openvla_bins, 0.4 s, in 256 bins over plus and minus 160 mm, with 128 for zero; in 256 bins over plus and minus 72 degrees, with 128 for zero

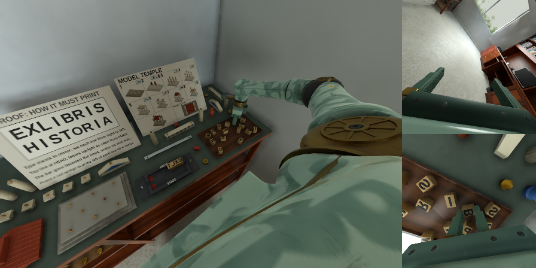R 194 -76 772, 1 64 77, 31 -74 60, 25. L -239 770 348, 29 88 -39, -66 -11 -75, 110. Base. Head -38 51. Camera 1380, 0 -63 -78

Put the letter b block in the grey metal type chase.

123 116 107 128 121 121 37 128 128 128 128 128 128 255 128 128 128 128 128
